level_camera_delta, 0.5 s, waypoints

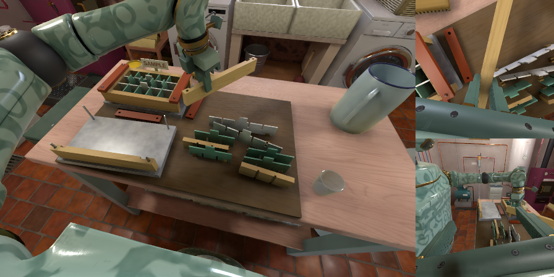R 274 121 114, -95 13 26, 23 -25 94, 110. L -8 307 419, 16 98 13, 63 0 -78, 17. Base. Camera 462, 0 81 59, 100 0 0

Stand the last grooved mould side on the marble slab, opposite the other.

R500500500500500500500 L453483486500432499483 B500500500
